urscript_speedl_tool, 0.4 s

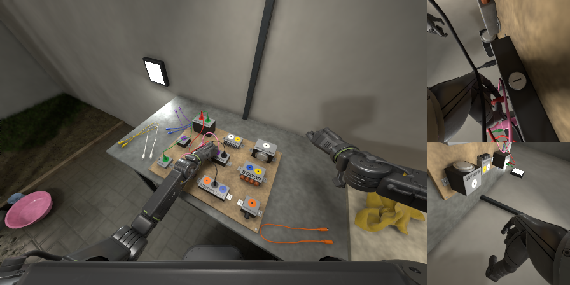R 398 385 344, 64 38 67, -72 0 69, 32, tips 12 9 91, 13 70 92, 6 37 62, -8 34 55, -17 33 50. L -20 564 450, -3 39 92, -98 15 -9, 0, tips 10 -31 90, 15 -48 92, 6 -38 52, -9 -37 47, -18 -35 42. Base. Head 0 50. Camera 622, 0 77 64, 100 0 0

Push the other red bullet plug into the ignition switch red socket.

speedl(in_tool([0.000, 0.000, 0.000, 0.00, 0.00, 0.00]), a=5) # right
rq_move(153) # right
set_thumb([0.000, 0.000, 0.000]) # right
set_index([0.000, 0.000, 0.000]) # right
set_middle([0.000, 0.000, 0.000]) # right
set_ring([0.000, 0.000, 0.000]) # right
set_little([0.000, 0.000, 0.000]) # right
speedl(in_tool([0.010, 0.004, 0.003, 0.00, 0.00, 0.00]), a=5) # left
rq_move(255) # left
set_thumb([0.005, -0.022, -0.022]) # left
set_index([0.005, 0.019, -0.023]) # left
set_middle([0.000, 0.000, 0.000]) # left
set_ring([0.000, 0.000, 0.000]) # left
set_little([0.000, 0.000, 0.000]) # left
set_base([0.000, 0.000, 0.000])
set_head([0.00, 0.00])
